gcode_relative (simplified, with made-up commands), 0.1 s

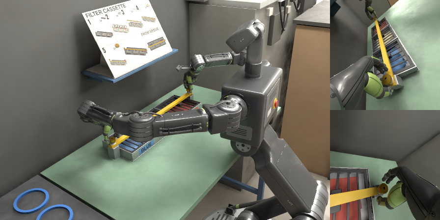R 477 -316 101, 1 0 -100, 72 -69 1, 46, tips 15 16 124, 24 77 125, 6 78 125, -10 41 64, -21 39 59. L 547 301 101, -1 0 -100, -3 100 0, 46, tips 15 -16 124, 24 -77 125, 6 -78 125, -10 -40 64, -22 -40 59. Base. Camera -327 1231 915, 47 -74 -48, -86 -51 -5

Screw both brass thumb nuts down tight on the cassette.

T1 G91 G1 X-0.3 Y0.6 Z0.3 A0.0 B0.0 C3.3 S45.8
T1 M100 (little) 0.4 -0.1 1.4
T2 G91 G1 X-0.1 Y0.0 Z0.6 A0.2 B-0.4 C3.8 S46.2
